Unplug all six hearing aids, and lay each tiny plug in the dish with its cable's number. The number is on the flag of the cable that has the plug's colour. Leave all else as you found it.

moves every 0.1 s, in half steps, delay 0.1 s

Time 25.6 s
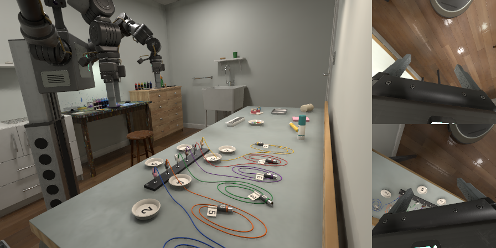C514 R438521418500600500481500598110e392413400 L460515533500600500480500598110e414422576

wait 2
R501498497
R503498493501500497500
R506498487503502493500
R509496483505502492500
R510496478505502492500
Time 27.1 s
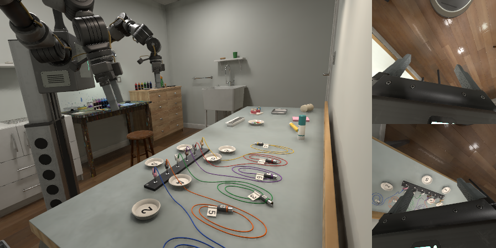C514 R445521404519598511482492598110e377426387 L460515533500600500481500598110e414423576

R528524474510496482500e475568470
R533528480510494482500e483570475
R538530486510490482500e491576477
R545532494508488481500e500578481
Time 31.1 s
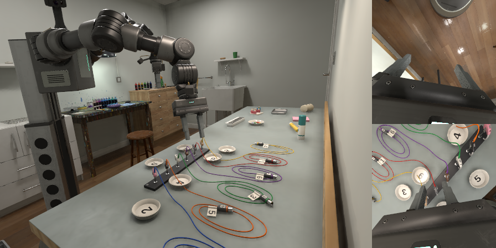C514 R503553407510594467405500469033e441463425 L460515533500600500481500598110e414422576

hold
hold
hold
R501508497
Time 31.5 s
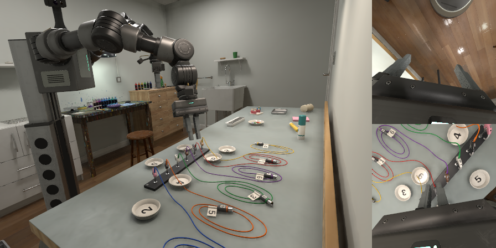C514 R503553407511594467405500469014e441464425 L460515533500600500481500598110e414422576

R501516495
R503522493
R503520493
R502514496
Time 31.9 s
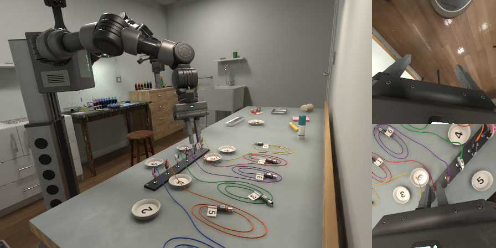C514 R504556406511594467405500469014e441466426 L460515533500600500481500598110e414422576

R499506498
R500502500
hold
hold
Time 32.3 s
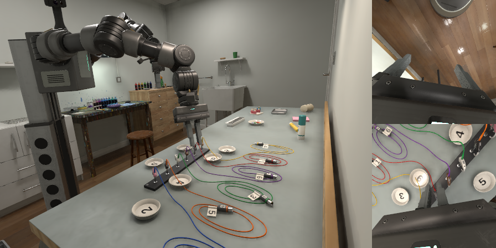C514 R504558405511594467405500469014e441467426 L460515533500600500481500598110e414422576

R500500500500500500486
hold
hold
R498498501
hold
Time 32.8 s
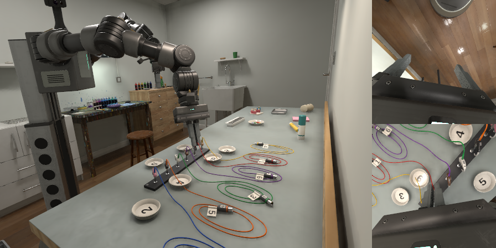C514 R504558405511594467405500469003e441467426 L460515533500600500481500598110e414422576

R500496500
R502494499
R502488496
R503482493
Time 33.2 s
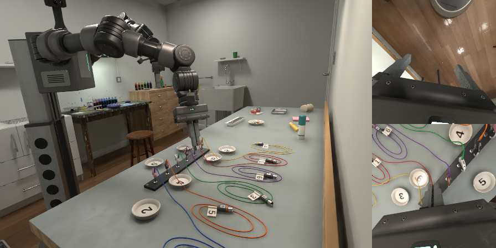C514 R504558405510594467405500469002e441467426 L460515533500600500481500598110e414422576

R504476491
R500476493
R500484496
hold
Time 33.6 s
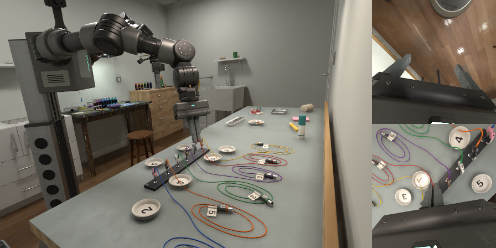C514 R505553403511594467405500469002e441465426 L460515533500600500480500598110e414422576

hold
R508486502
R521470508
R541460526507500500500
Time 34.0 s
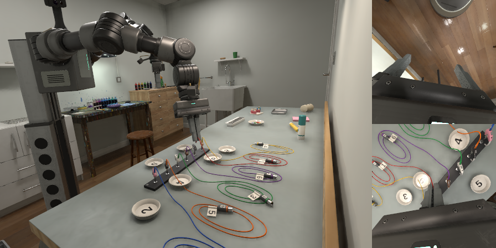C514 R505552403511594467405500469002e441465426 L460515533500600500481500598110e414422576

R557466545512500500500e543512598
R563484567513500499500
R553506580512498497500
R521522574512498497500
